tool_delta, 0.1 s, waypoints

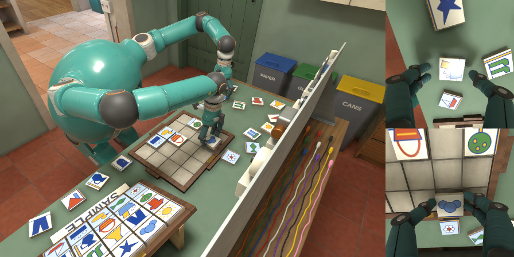R 75 601 600, 0 100 0, 60 0 80, 51, tips 0 -34 145, 12 34 147, -12 34 147. L 145 607 917, 0 100 0, 71 1 -71, 73, tips 0 46 146, 12 -44 147, -12 -44 147. Base. Camera 657, 1 68 73, 100 -2 0

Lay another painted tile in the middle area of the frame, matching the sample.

R501498503500500500485t500507499i500493499m500493499 L500503506500500501491t500495500i500505500m500505500 B500500500
